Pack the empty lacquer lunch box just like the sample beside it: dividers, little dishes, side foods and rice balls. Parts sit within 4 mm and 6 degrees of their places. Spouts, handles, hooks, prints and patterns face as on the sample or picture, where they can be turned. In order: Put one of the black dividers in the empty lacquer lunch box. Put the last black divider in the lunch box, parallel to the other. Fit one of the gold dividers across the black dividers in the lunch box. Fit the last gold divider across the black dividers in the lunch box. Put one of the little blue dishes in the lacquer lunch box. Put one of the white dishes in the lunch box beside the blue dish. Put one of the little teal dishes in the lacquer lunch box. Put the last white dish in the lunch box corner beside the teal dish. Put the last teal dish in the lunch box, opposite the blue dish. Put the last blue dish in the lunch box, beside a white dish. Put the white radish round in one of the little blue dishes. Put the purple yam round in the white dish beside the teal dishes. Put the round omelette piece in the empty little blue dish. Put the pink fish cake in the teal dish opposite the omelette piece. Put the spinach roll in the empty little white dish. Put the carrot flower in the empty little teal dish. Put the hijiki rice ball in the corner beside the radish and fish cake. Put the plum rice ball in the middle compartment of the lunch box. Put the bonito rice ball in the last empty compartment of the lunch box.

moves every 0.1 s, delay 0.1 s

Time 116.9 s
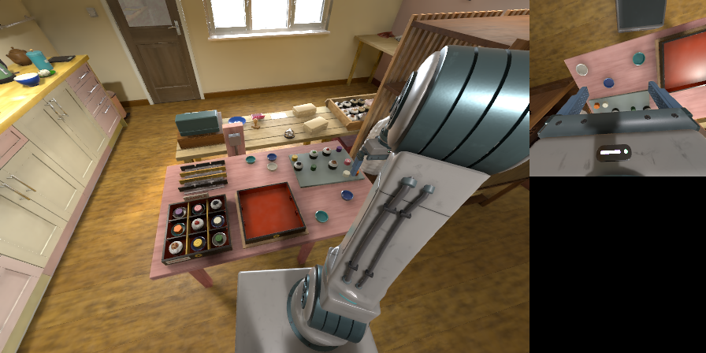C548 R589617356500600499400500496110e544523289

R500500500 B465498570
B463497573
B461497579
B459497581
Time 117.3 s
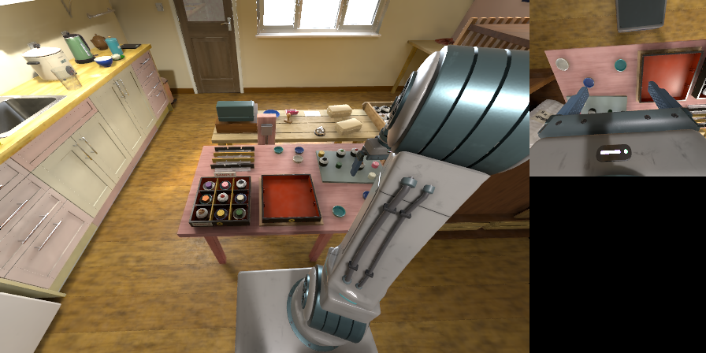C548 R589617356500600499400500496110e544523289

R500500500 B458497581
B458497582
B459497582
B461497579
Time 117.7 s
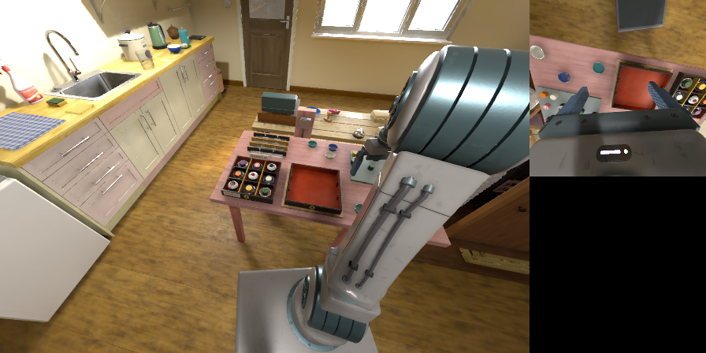C548 R589617356500600499400500496110e544522289

B463497575
B465497569
B467497563
B471498555
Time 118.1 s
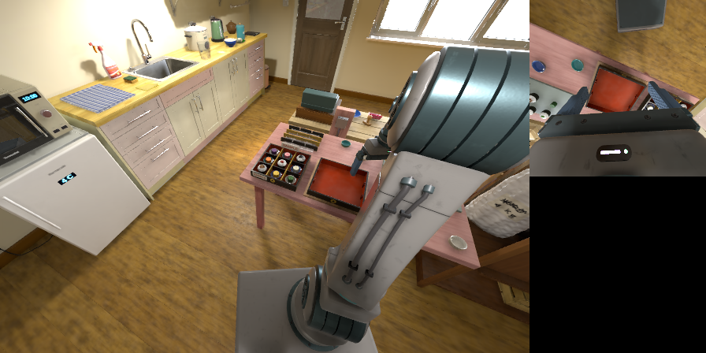C548 R589617356500600499400500496110e544522290

B475498547
B480498538
R501500500 B485499531
B489499521
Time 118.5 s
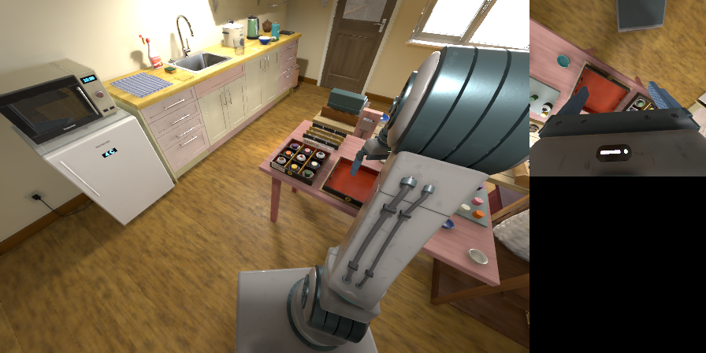C548 R589617356500600499400500496110e544522290

B494499512
R501500500 B501499504
B513499501
B527499501
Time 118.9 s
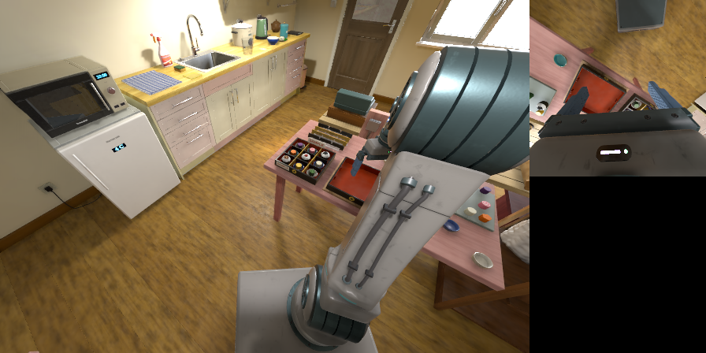C548 R589617356500600500400500496110e544522290

B540499505
B550500507
B557500507
B562500506
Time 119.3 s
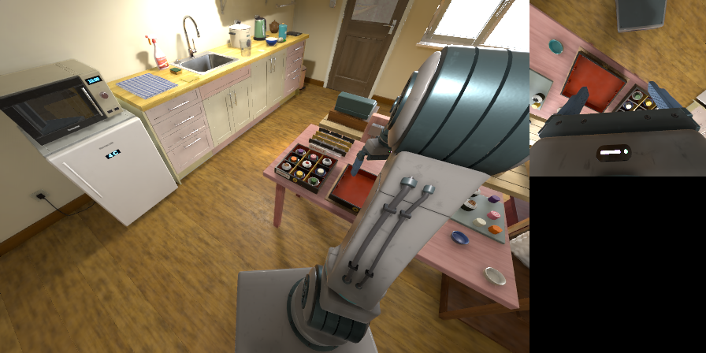C548 R589617356500600500400500496110e544522290

B564500504
B562501504
B556501504
B547501503
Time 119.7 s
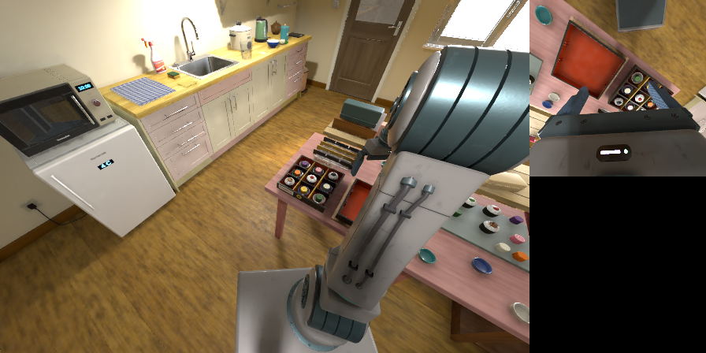C548 R589617356500600499400500496110e544523289

B537501501
B524501501
B511501500
B504501494
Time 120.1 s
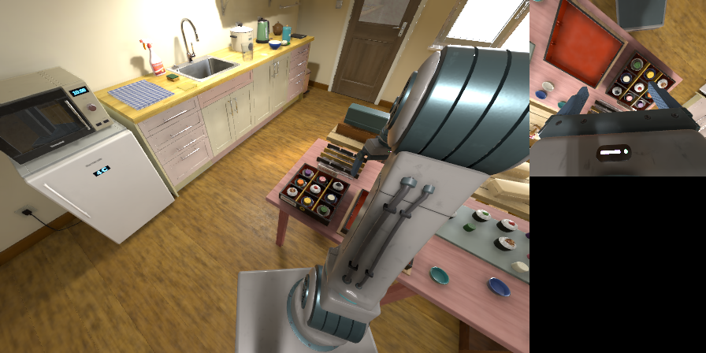C548 R589617356500600499400500496110e544523289

B505501481
B511500466
R501501502 B517500453
B522500444
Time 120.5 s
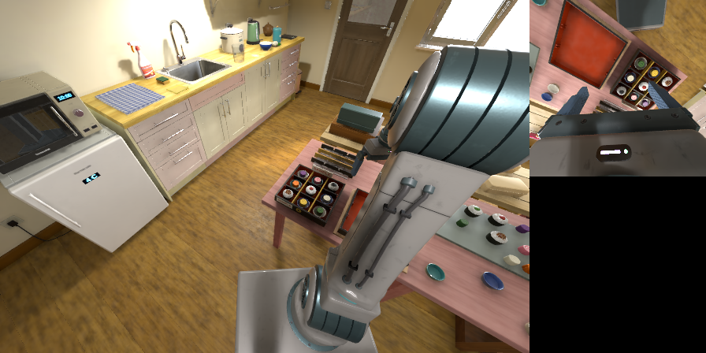C548 R589617356500600499400500496110e544523289

R501500500 B525499437
B528499429
B529498424
B530498421
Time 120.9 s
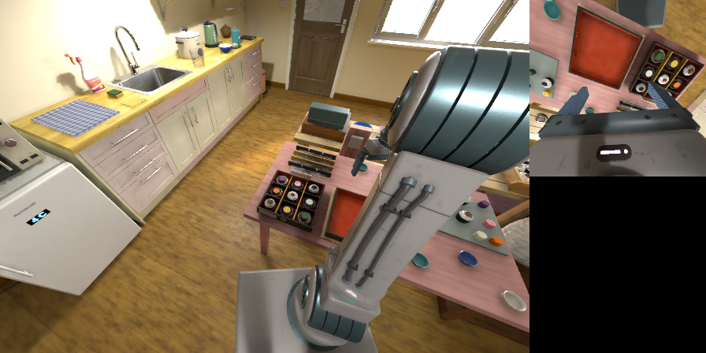C548 R590617356500600499400500496110e544523289

B531498420
R501500499 B531498423
B529498426
B526498432
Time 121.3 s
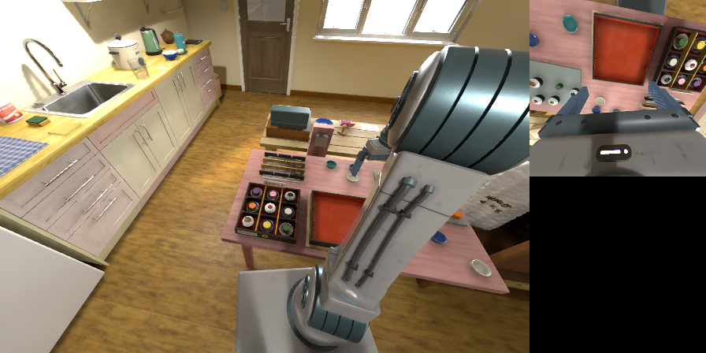C548 R590617355500600499400500496110e545522289

B523499441
R499500500 B519499452
B514499464
B509500476
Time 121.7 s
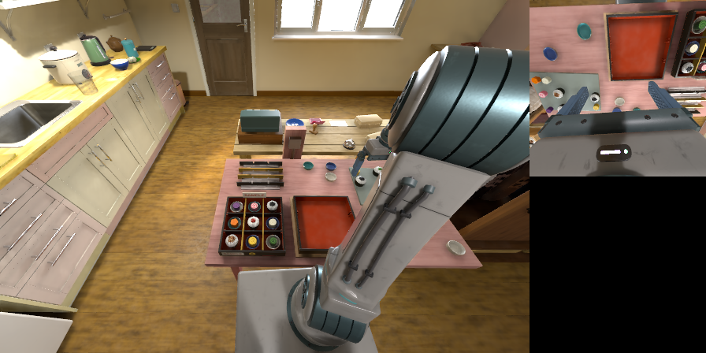C548 R590617356500600499400500496110e544523289

R500499500 B504500490
R499499500
hold
hold
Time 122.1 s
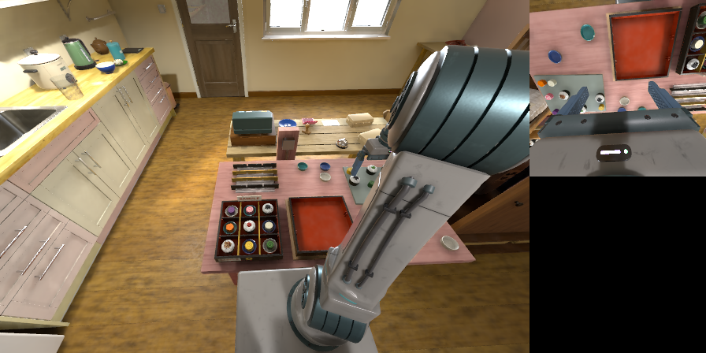C548 R589617356500600499400500496110e544523289

hold
R489506505
R476513510500498500460
R462521516500492500460
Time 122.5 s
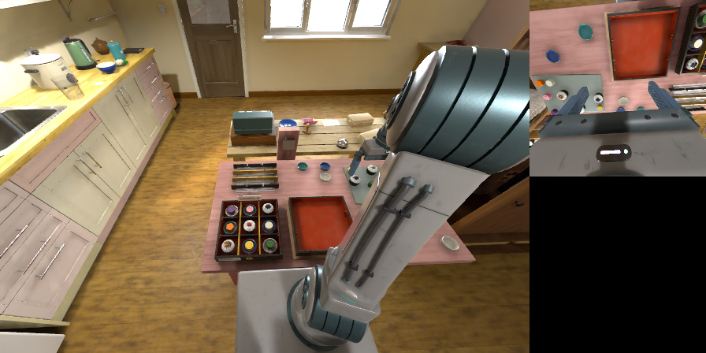C548 R585620358500600499400500495101e543523290

R453526520500486500460
R447528523500479500460
R446528523500473500463
R446529523500470500500
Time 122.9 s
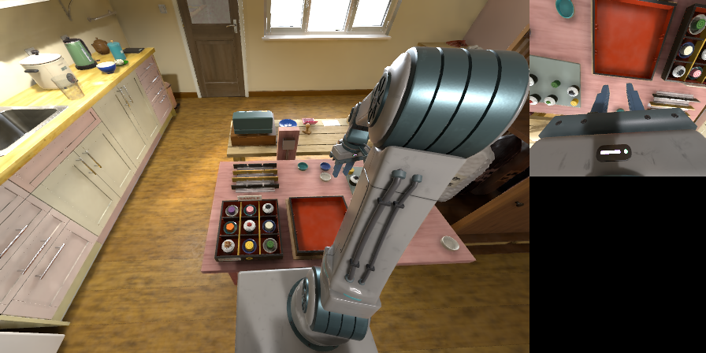C548 R564631367501600499406500466024e541525297

R446529522500469501500
R446529523500469501500
R447528523500469500500
R446528523501469500500
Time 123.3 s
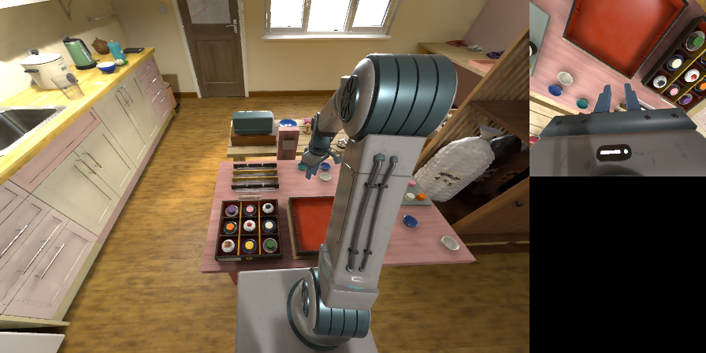C548 R541644377501600499431499428024e537530309

R446529523501469501500
R447529523500469501500
R447529523500469500500
R446529523501470500500
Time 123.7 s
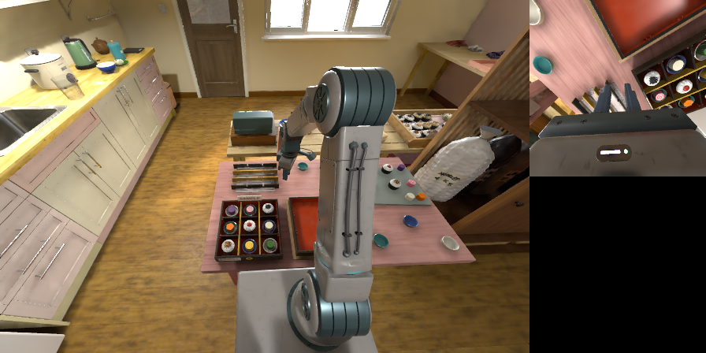C548 R518656387500600499470499404024e531538324

R447529522501473501500
R451532521500480501500
R457535519500488500500
R471534512501494500500
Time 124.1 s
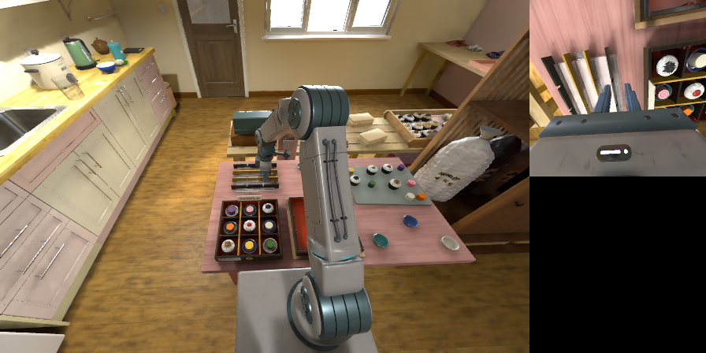C548 R497670396500600499501499400024e522552337

R486527506
R497515502
hold
hold
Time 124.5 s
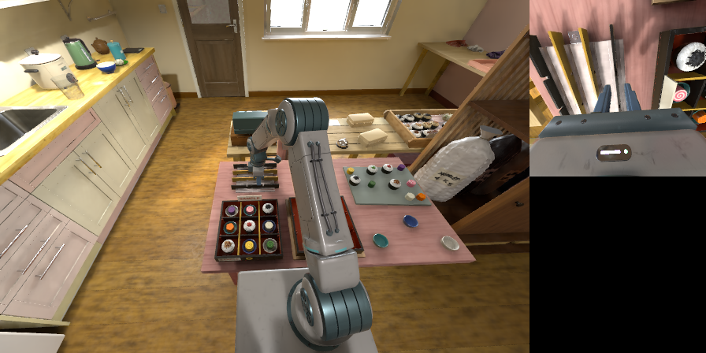C548 R493678398500600500503500400024e520557341

hold
hold
hold
hold
R502510500
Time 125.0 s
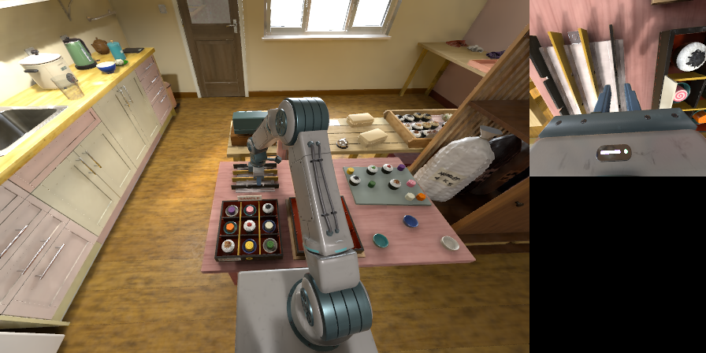C548 R494677398500600500503500400024e520557341

R503519501
R502522501
R500517501
R500510499
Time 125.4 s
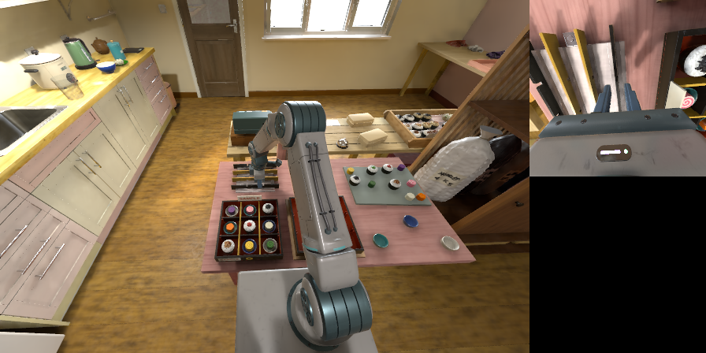C548 R494685398500600500503500400024e519562344

hold
hold
R500500500500500500476
hold
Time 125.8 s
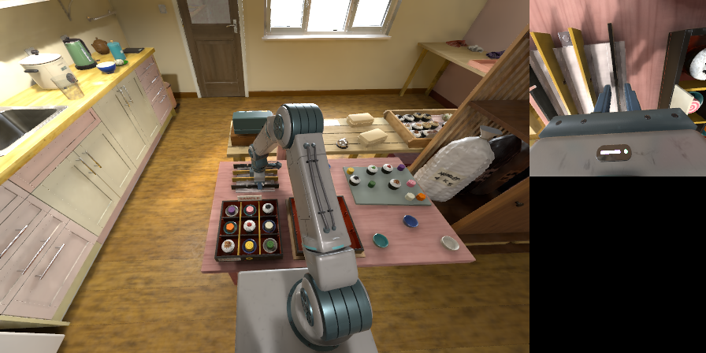C548 R494686398500600500503500400024e519562344

hold
hold
hold
hold
R500487500
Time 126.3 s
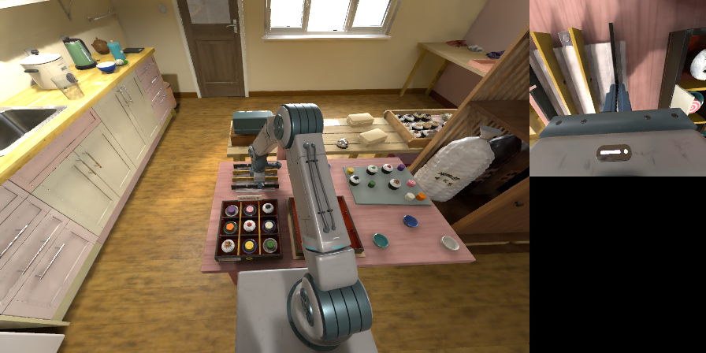C548 R494686398500600500503500400004e519562344

R501473499
R506459496
R513454492
R528462484499500501500
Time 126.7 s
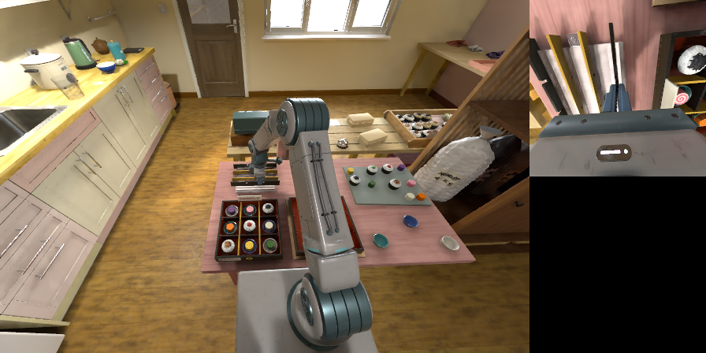C548 R496674397500600500503500400004e523552337

R543475476
R553488471500500501500
R555496469500500501500
R555500468
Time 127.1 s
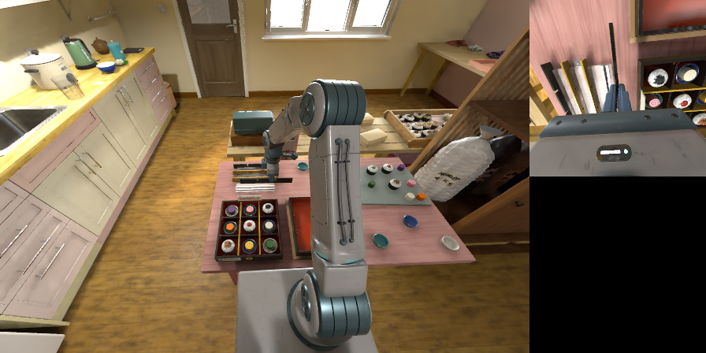C548 R514664387499600500503500400004e535541327

R555500468499500501500e526485479
R555500468
R556500468500500501500
R556500468500500501500
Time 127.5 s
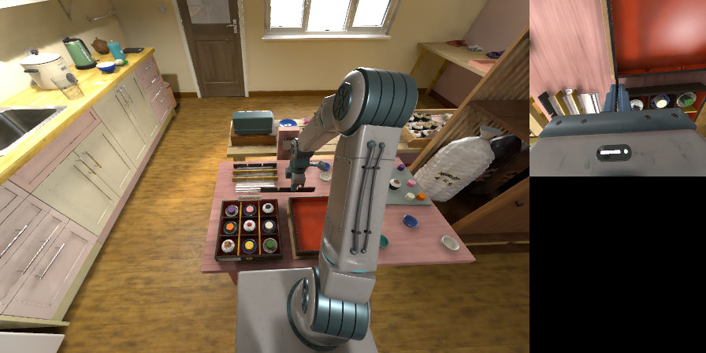C548 R537664373497600499503500400004e547535318

R555502469
R549510471
R542519476
R527523485
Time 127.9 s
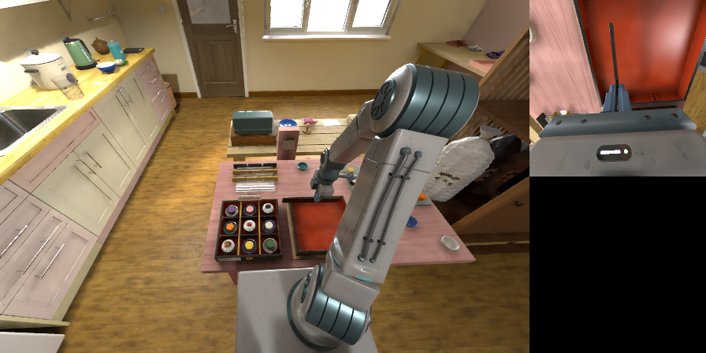C548 R559667360496600499503500400004e558535313

R512521493500500500500
R502512498
R500504500
hold
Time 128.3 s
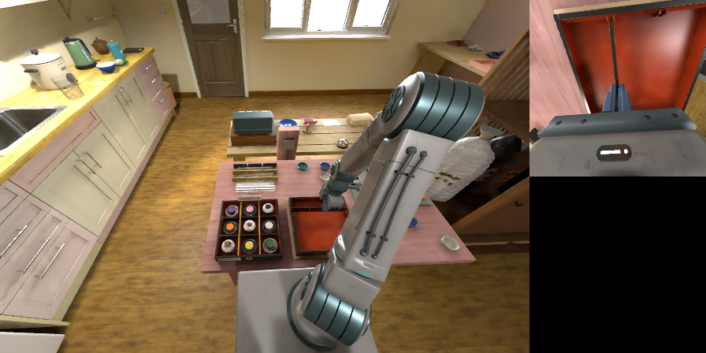C548 R564674357496600499503500400004e561538316

R500500500
hold
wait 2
R505503501
R509505501
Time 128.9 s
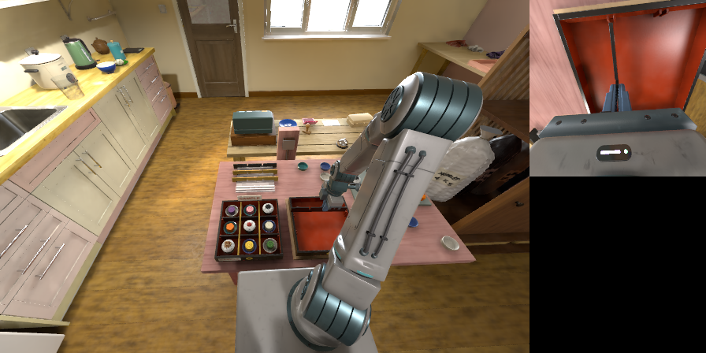C548 R564674357496600500503500400004e561538316

R509507501
R506506500
R504506500
R504507500
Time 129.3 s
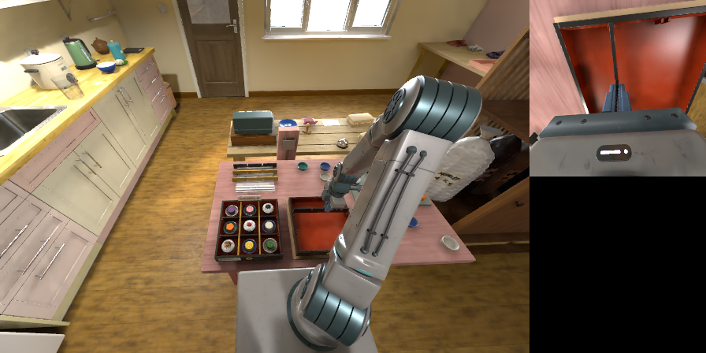C548 R568677357496600499503500400004e564540318

R502508500
R501509500
R500510500500500499500
R499511500500500498500
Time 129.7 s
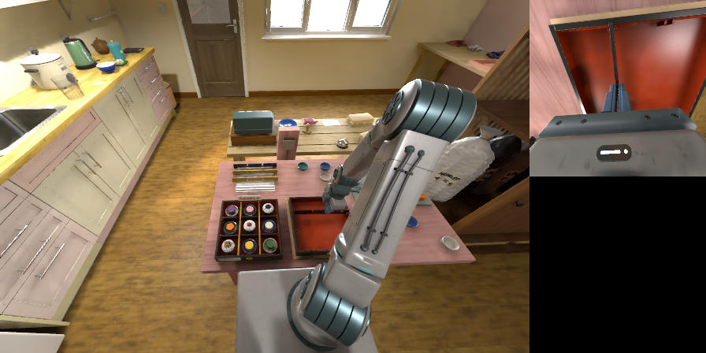C548 R568681357496600499503500400004e565542321

R499511500500500498500
R499510500500500498500
R500508500500500498500
R499506500500500498500
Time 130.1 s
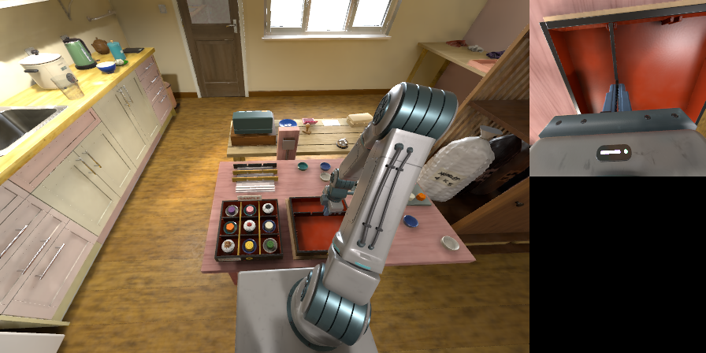C548 R568685357499600499503499400004e562545325

hold
hold
R500503499500500500513
hold
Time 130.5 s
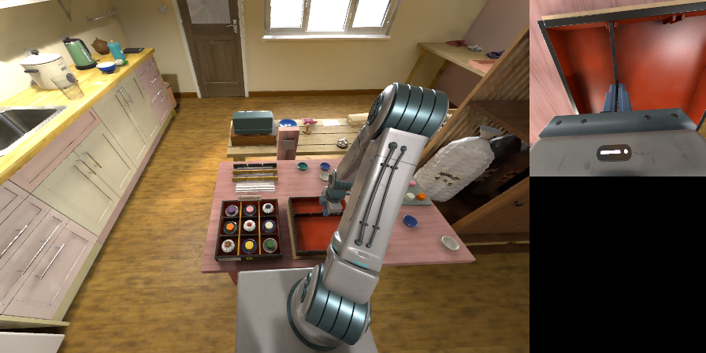C548 R568686357500600500503500400004e562545326

hold
hold
hold
hold
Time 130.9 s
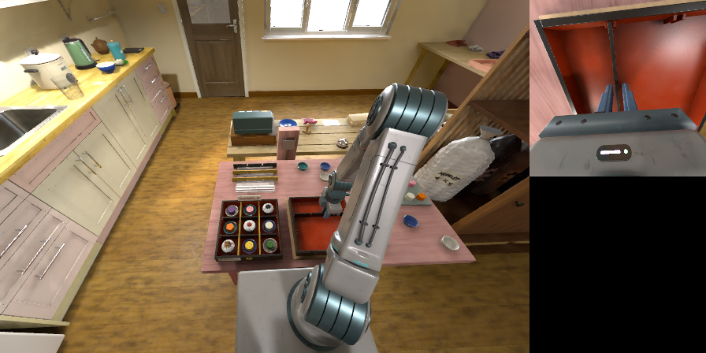C548 R568686357500600500503500400017e562545326

hold
R500486501
R498471503500500500508
R489462511
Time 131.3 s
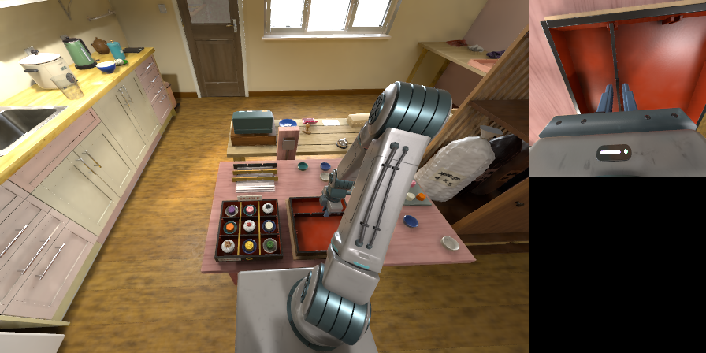C548 R567680357500600500503500400025e561541322

R477463522
R465475536
R457488543
R454497547e473512525
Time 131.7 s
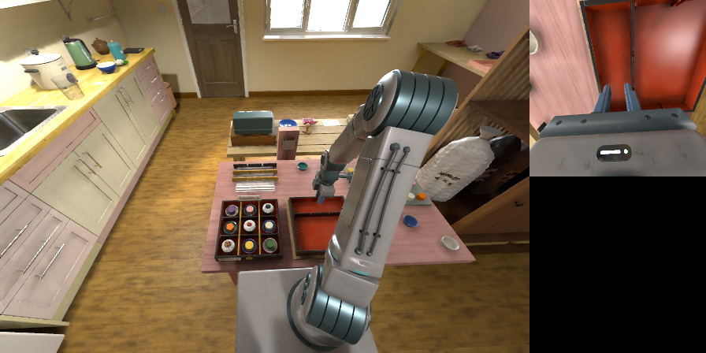C548 R554669371500600500503500400025e552538321

R454499548
R453500548
R454501547
R454501547
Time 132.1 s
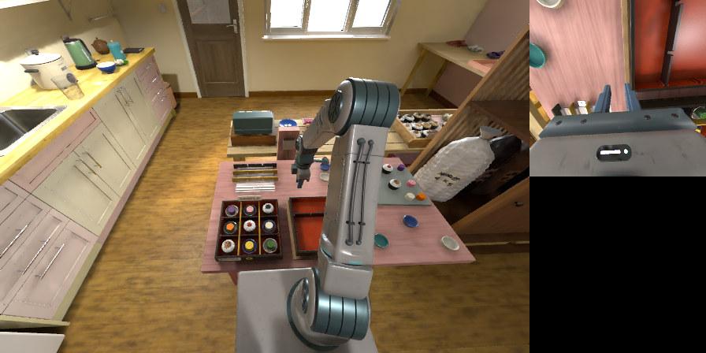C548 R535670392500600499503499400025e541546332

R454500548
R454500548
R454500547
R453500547
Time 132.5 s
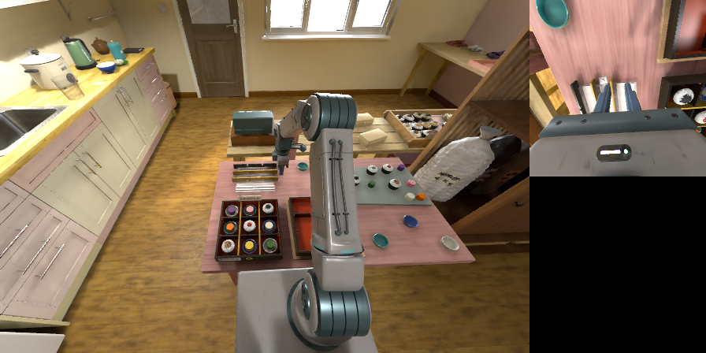C548 R516670412500600499503499400025e531559343

R453501547
R455506546
R460511543
R472517530
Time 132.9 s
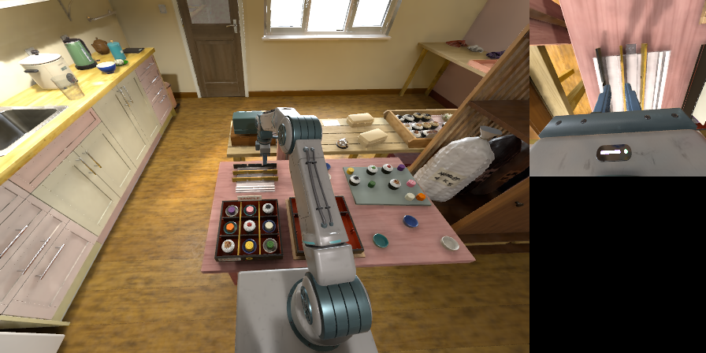C548 R497672431501600499503499400025e520580354

R485520516
R495514506
hold
R501500501
